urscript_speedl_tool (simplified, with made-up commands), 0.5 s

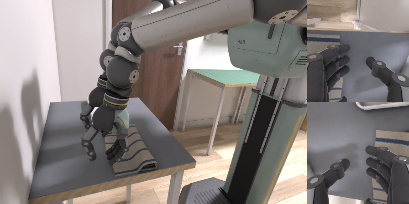R -161 328 552, -20 98 -8, 90 21 38, 28, tips 0 -23 145, 23 22 147, 0 22 146, -23 22 147. L -108 327 416, -19 98 -8, -90 -21 -38, 28, tips 0 24 145, 23 -22 147, 0 -22 146, -23 -22 147. Base. Camera 380, 3 36 93, 100 -9 0

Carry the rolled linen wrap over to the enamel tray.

right: speedl(in_tool([-0.019, 0.031, -0.028, -0.09, -0.01, 0.00]), a=5)
right: rq_move(175)
right: set_thumb([0.000, -0.014, 0.000])
right: set_index([0.000, 0.014, 0.000])
right: set_middle([0.000, 0.014, 0.000])
right: set_ring([0.000, 0.014, 0.000])
left: speedl(in_tool([0.055, -0.006, -0.037, 0.05, 0.00, 0.00]), a=5)
left: rq_move(174)
left: set_thumb([0.000, 0.015, 0.000])
left: set_index([0.000, -0.014, 0.000])
left: set_middle([0.000, -0.014, 0.000])
left: set_ring([0.000, -0.014, 0.000])
set_base([0.000, 0.000, 0.000])
